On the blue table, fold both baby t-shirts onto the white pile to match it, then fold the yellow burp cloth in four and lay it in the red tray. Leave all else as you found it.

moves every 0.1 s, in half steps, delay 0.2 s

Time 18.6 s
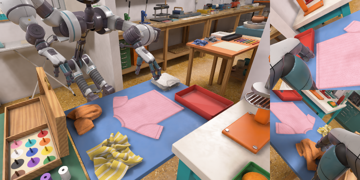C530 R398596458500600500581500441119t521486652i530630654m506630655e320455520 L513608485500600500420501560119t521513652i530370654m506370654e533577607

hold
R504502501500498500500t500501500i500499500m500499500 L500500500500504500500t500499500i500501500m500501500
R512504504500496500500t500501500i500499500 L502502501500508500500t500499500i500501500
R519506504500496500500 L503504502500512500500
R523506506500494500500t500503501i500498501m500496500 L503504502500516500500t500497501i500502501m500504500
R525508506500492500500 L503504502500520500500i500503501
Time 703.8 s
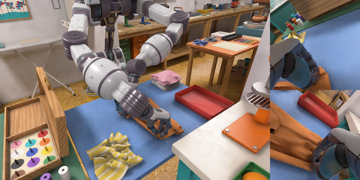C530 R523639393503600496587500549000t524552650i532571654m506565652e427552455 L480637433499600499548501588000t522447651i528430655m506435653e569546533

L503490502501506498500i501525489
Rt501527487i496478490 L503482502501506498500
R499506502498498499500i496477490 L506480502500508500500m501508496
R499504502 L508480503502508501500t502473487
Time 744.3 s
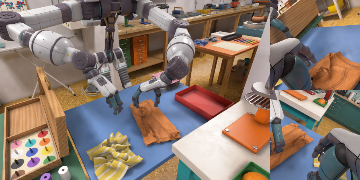C530 R472616413514599504562495422040t521527653i530588654m506588654e344528472 L511626433489599500599511501078t521491653i530393655m506393655e568556535

L501516498
L502516501t500502500
L500518500
L500518500
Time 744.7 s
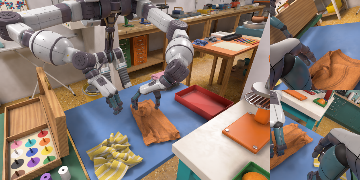C530 R472616413514599504562495422040t521527653i530588654m506588654e344528472 L511629432489599500599511499087t522496653i530388655m506388655e565557534

L500518500
L500514500
hold
hold
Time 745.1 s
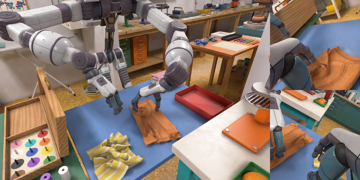C530 R472616413514599504562495422040t521527653i530588654m506588654e344528472 L511632432489599500599511499088t522496653i530388655m506388655e564559534

hold
hold
L500502500
hold
hold
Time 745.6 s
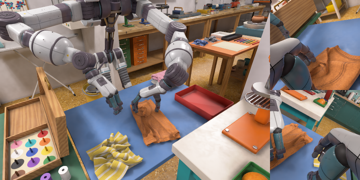C530 R472616413514599504562495422040t521527653i530588654m506588654e344528472 L511633432490599500599510499088t522496653i530388655m506388655e564559534

L500500500
hold
L500502500
hold
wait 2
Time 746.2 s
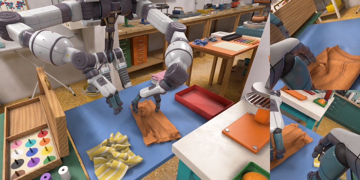C530 R472616413514599504562495422040t521527653i530588654m506588654e344528472 L511634432490599500599510499088t522496653i530388655m506388655e564560534

hold
L500502500
hold
hold
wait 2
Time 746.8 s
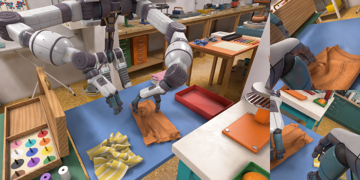C530 R472616413514599504562495422040t521527653i530588654m506588654e344528472 L511634432490599500599510499088t522496653i530388655m506388655e563560534

hold
L500502500
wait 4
L500502500
hold
hold
hold
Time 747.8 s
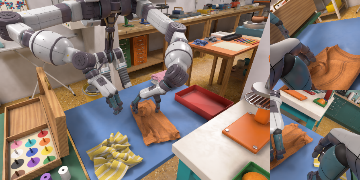C530 R472616413514599504562495422040t521527653i530588654m506588654e344528472 L511634432490599500599510499088t522496653i530388655m506388655e563560534

L502500501500500503500t500497500i500502500m500503500
L504502501t500493500i500503500
L507502500t501479500i500513500m500507499
L508502499t502465497i499522499m500512499
L508502499500500503500t502464494i499525497m500515498
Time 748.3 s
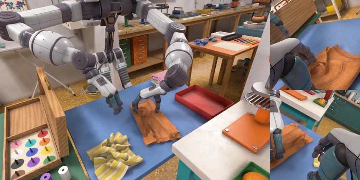C530 R472616413514599504562495422040t521527653i530588654m506588654e344528472 L511634432488599500599512500083t522494653i530390655m506390655e563561534

L507502500t502472493i500522496m500517498
L507502500t501488496i500511498m500510499
L510502500500500503500t499508502i500496501m500501500
L510502500t498522506i500488503m500496502
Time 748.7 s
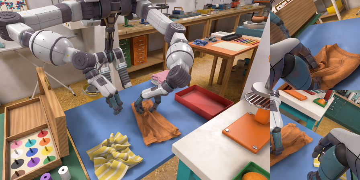C530 R472616413514599504562495422040t521527653i530588654m506588654e344528472 L513635432487599500599513499024t524456649i529417652m506406653e563561534

L507500500500500503500t498526505i501485502m500493502
L507498500t499514502i501494501m500500501
L507500500500500503500t499507500i500497500m500500501
L507502500t499499500i500503500m500504500
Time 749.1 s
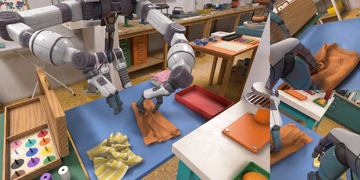C530 R472616413514599504562495422040t521527653i530588654m506588654e344528472 L514635432485599501599515499043t522471653i530409654m506406654e563562534

L507502500499500504500t500494500i500501500m501500500
L508502499t501484498i500508499m500503499
L508504499500500503500t502473494i500514497m500506498
L506502499t503466490i499521495m500511497
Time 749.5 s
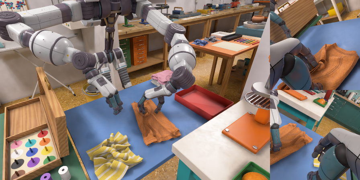C530 R472616413514599504562495422040t521527653i530588654m506588654e344528472 L516635432483599500599517499046t521475653i530408654m506408655e563562534

L504500501500500503500t502474491i500518495m500511497
L504500501499500504500t501486495i500511497m500509498
L504502501t500496500i500506499m500504500
L506502499500500503500t499502502i500503500m500501501
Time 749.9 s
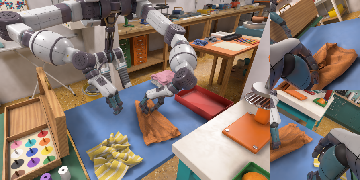C530 R472616413514599504562495422040t521527653i530588654m506588654e344528472 L517635432481598501598519499003t524444646i529425651m506418652e562563534

L506502499500500503500t499506503i500501501m500499502
L504502501500500503500t499506503i500500501
L504502501500500503500t499511504i500497502m500499502
L504502501t499514504i500495502
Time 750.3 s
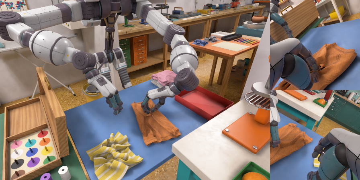C530 R472616413514599504562495422040t521527653i530588654m506588654e344528472 L518636432479598501598521499003t523446648i530425652m506421652e562564534

L503502500498500503500t499514503i500495502m500499501
L503502500499500504500t499508502i500498501m500501500
Lt499507501m500501500
L503504500500500503500t500506501
